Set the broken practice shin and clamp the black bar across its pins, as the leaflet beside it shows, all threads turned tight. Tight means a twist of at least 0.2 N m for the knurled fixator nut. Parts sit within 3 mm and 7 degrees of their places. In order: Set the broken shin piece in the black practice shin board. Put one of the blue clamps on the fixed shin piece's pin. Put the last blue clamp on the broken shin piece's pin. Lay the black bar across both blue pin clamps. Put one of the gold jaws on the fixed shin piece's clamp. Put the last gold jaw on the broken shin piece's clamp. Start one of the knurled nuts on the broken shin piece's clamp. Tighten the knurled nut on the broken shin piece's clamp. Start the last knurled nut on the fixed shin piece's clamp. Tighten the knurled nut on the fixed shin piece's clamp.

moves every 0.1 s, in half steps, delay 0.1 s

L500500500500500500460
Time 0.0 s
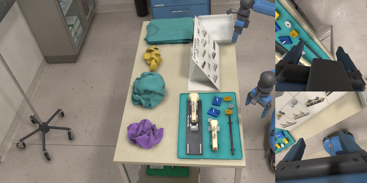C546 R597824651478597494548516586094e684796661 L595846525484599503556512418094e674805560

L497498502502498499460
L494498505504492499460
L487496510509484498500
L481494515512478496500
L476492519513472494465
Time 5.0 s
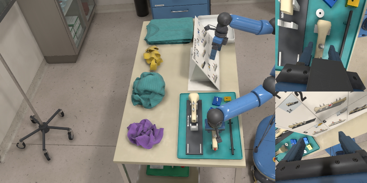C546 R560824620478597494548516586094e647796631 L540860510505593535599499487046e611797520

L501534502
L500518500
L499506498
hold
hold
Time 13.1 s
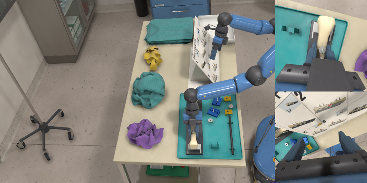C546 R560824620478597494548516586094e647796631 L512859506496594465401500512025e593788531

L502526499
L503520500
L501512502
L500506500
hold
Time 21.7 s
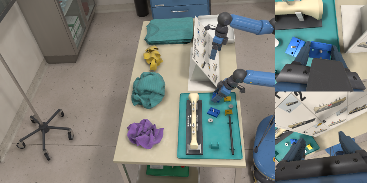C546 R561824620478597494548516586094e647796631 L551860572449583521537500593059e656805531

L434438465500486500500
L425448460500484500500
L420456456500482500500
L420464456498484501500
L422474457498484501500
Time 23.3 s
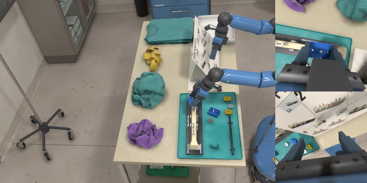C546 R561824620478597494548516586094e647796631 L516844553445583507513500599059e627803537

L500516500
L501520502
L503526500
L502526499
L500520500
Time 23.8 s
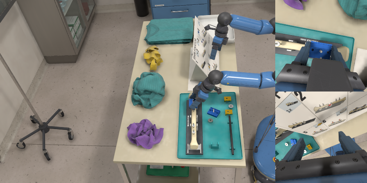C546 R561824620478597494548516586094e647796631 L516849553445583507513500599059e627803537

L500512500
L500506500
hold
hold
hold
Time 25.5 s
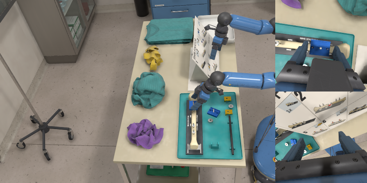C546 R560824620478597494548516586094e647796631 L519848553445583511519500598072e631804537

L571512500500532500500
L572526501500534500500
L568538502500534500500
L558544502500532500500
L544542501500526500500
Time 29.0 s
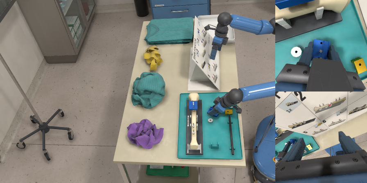C546 R560824620478597494548516586094e647796631 L544871553455583533559500580045e649805535

L494458492500472500500
L491458489500466500500
L488462484500464500500
L485466481500462500500
L483468478500462500500
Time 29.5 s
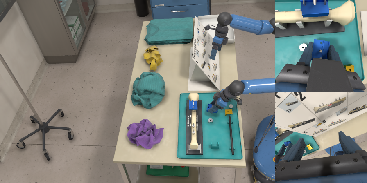C546 R561824620478597494548516586094e647796631 L542860550448583520536500593045e652805534

L480470478500462500500
L477472475500462500500
L479474473500462500500
L478474472500462500500
L479476471500460500500
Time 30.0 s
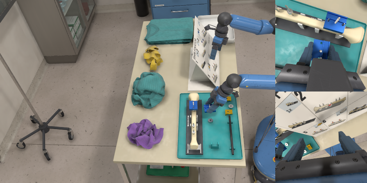C546 R560824620478597494548516586094e647796631 L537853544444583500500500600045e649805534

L478478469498460501500
L476480470498462501500
L476482470500462500500
L478484469500462500500
L478484469500462500500
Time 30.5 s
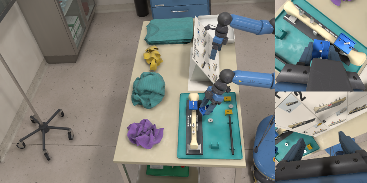C546 R560824620478597494548516586094e647796631 L530847535448583479463500593045e640805536

L478486469500462500500
L478486469500462500500
L478486469500462500500
L478488469500462500500
L478490469500462500500
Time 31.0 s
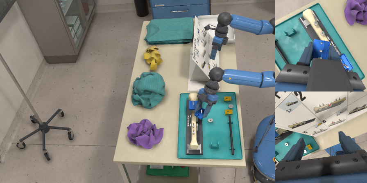C546 R560824620478597494548516586094e647796631 L524843527459583462432500574045e627803538

L478492469500462500500
L478492469500462500500
L478494469500462500500
L479498471500464500500
L480502472500464500500
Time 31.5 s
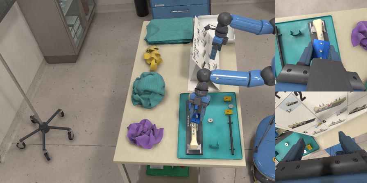C546 R560824620478597494548516586094e647796631 L518842518475583450410500544045e612798539

L483506475500464500500
L487508480500468500500
L489506486500478500500
L494504492500488500500
hold
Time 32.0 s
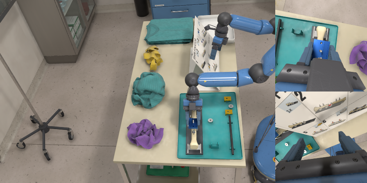C546 R560824620478597494548516586094e647796631 L513844512492583445401500515045e598791538

hold
L503498500500500500500
hold
L500502500
L500508500
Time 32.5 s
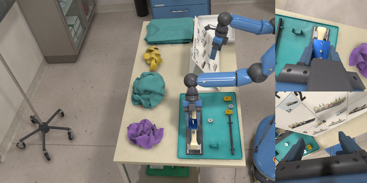C546 R561824620478597494548516586094e647796631 L513844511493583445401500513045e597791538

L500514500
L501518502
L501522502
L501526502
L500524500
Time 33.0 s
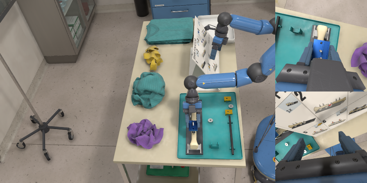C546 R560824620478597494548516586094e647796631 L513848511493583444401500513045e596790538

L500516500
L500508500
hold
hold
L500502500500498500513
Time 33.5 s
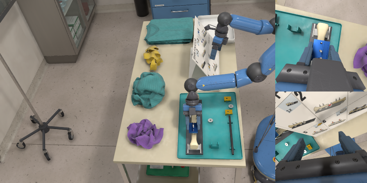C546 R561824620478597494548516586094e647796631 L513852511493583445401500513045e596790538

hold
hold
hold
hold
hold
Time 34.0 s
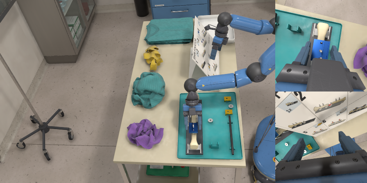C546 R560824620478597494548516586094e647796631 L513853512493583444401500512058e595790538

L502492499
L503484500
L506468501
L510446500
L526438497
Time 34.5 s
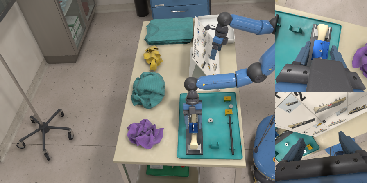C546 R560824620478597494548516586094e647796631 L513849511493583444401500512058e597790538

L547450496502502499500
L569474494
L586502493
L592524494
L589538493500500500500
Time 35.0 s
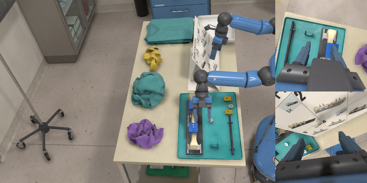C546 R560824620478597494548516586094e647796631 L528839510492584446401500513058e612798537

L586546493
L585550494502498499500
L580552495
L576550493502500499500
L565544495
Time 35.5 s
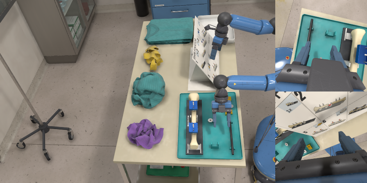C546 R560824620478597494548516586094e647796631 L551852509493584446401500513058e635805535

L544530498
L524518499
hold
hold
L500500500
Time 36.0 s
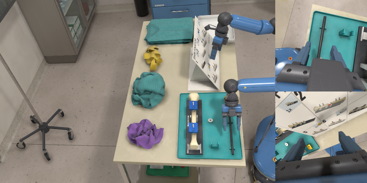C546 R561824620478597494548516586094e647796631 L562859508493584447401500513058e646805535

hold
L503504500500500500473
L501512502
L500526500
L497540500
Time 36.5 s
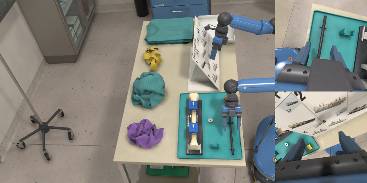C546 R561824620478597494548516586094e647796631 L562860508493584447401500513058e646805535

L500544500
L500538500
L500526500
L500514500
L500506500
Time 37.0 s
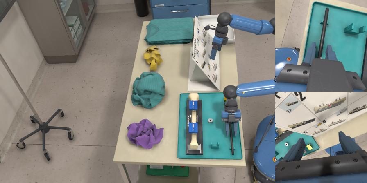C546 R560824620478597494548516586094e647796631 L562871508493584447401500513031e644805535

L500502500
hold
hold
L500500500500500500469
hold
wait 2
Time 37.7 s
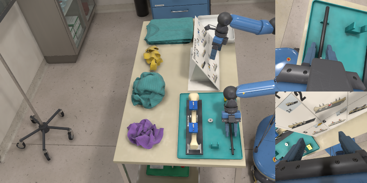C546 R560824620478597494548516586094e647796631 L562872508493584447401500513031e644805535

hold
hold
hold
hold
L498492501
L497482502
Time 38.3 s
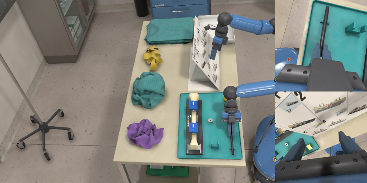C546 R560824620478597494548516586094e647796631 L562872508493584447401500513009e644805535

L483464508
L465442517
L444432526
L428434534
L419440539
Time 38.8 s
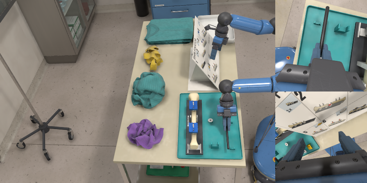C546 R561824620478597494548516586094e647796631 L554860512493584447401500513009e638805536

L414446540
L411452542
L411454542
L411460545
L410468544
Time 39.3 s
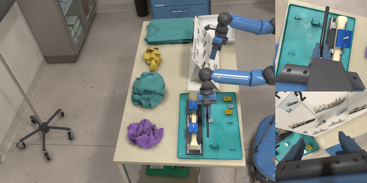C546 R560824620478597494548516586094e647796631 L530845523493584446401500513009e613799541

L422480536
L444492526
L470500516
L488500507
hold
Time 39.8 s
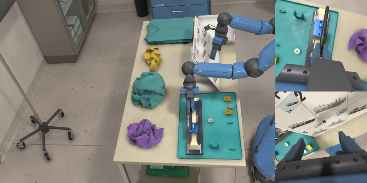C546 R560824620478597494548516586094e647796631 L512841532493584446401501513009e595788546

hold
hold
hold
L500512500
L500526500
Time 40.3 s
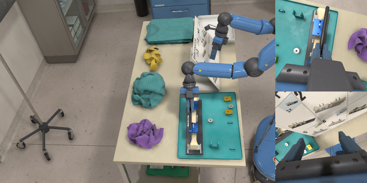C546 R561824620478597494548516586094e647796631 L512841532493584447401500513009e594788546

L500538500
L503540500
L503530500
L500514500
L500504500
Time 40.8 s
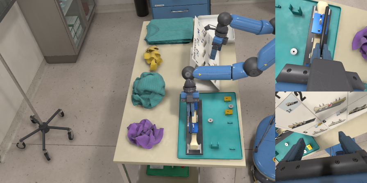C546 R560824620478597494548516586094e647796631 L512850532493584446401500513009e594787546

hold
hold
L500500500500500500540
L500500500500500500540
L500500500500500500540
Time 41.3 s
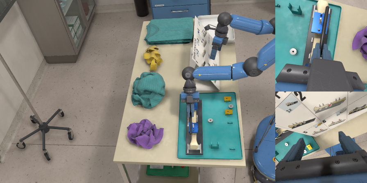C546 R561824620478597494548516586094e647796631 L512851532493584447401500513009e593787546

L500500500500500500540
L500500500500500500528
hold
hold
hold
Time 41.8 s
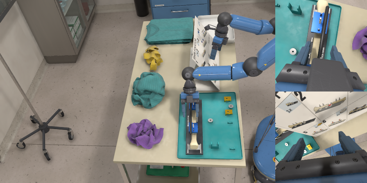C546 R560824620478597494548516586094e647796631 L512851532493584447401500513059e593787546

L503498500
L503490500
L507482502
L526470507
L547462511
L568468518
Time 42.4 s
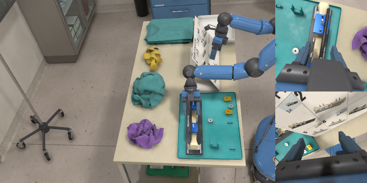C546 R560824620478597494548516586094e647796631 L515847533493584447401500513059e597790546

L584480523
L594494525
L595506524
L595514524
L593520524
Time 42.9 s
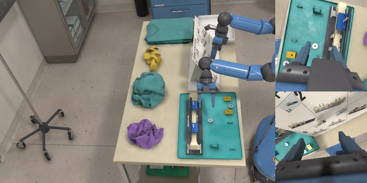C546 R561824620478597494548516586094e647796631 L537843539492584447401500513059e617800545

L590528523502500499500
L586536521
L575546520
L561554516
L540548509
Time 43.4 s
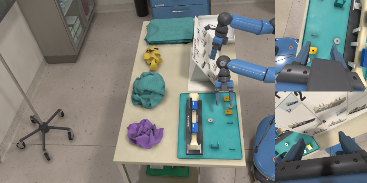C546 R561824620478597494548516586094e647796631 L561852545493585447401500514059e636805540

L521534507
L508516504
hold
L500500500
hold
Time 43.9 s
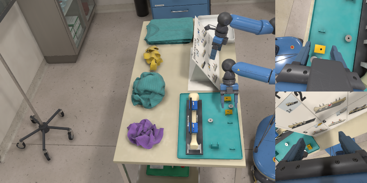C546 R560824620478597494548516586094e647796631 L567859547493585447401500513059e641805538

L500502500
L500508500
L499518498
L499534498
L500544500
L500542500
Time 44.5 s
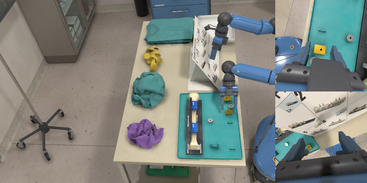C546 R561824620478597494548516586094e647796631 L566864546493585447401500513059e640805538

L500534500
L500522500
L500510500
L500504500
hold
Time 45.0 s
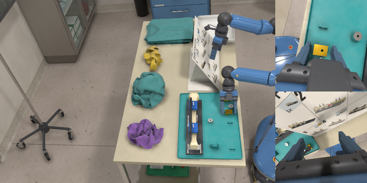C546 R560824620478597494548516586094e647796631 L566872546493585447401500513059e639805539

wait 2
L500498500500500500460
L500498500500500500460
L500500500500500500460
hold
L500500500500500500460
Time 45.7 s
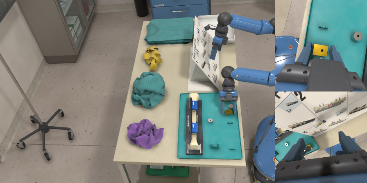C546 R561824620478597494548516586094e647796631 L566872546493585447401500513045e639805539

L500498500500500500461
hold
hold
L503498500
L503492500
L500482500
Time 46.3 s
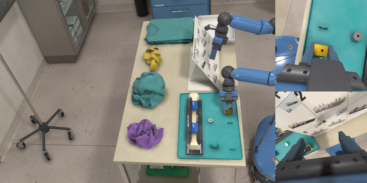C546 R560824620478597494548516586094e647796631 L566872546493585447401500513038e639805539

L500474500
L500472500
L500476500
L500484500
hold
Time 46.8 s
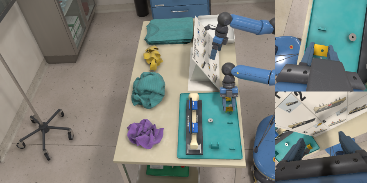C546 R561824620478597494548516586094e647796631 L566866546493585448401500513038e640805539

L500498500
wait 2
L497496500500506500500
L493490501500514500500
L490486500500524500500
L487482500500532500500
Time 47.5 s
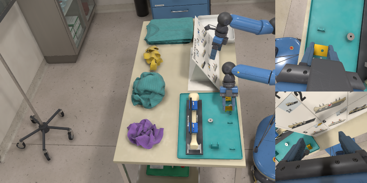C546 R560824620478597494548516586094e647796631 L566864546490585448402500518038e641805538

L484480502500536500500
L481480502500538500500
L480482501500538500500
L478482502500538500500
L478482505500536500500
